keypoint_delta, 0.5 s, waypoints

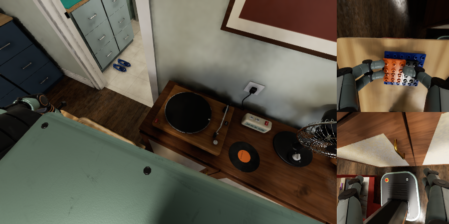R 208 904 -19, -14 81 57, 86 39 -34, 126, tips 0 -75 146, 12 74 147, -12 74 147. L -597 764 336, -2 100 0, 88 1 -47, 34, tips 0 27 130, 12 -23 130, -12 -24 131. Base. Camera 1630, 0 88 47, 100 0 0

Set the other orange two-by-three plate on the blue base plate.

R500500500t500500500i500500500m500500500 L499509496486499506512500492t500493497i500506498m500506498 B500500500
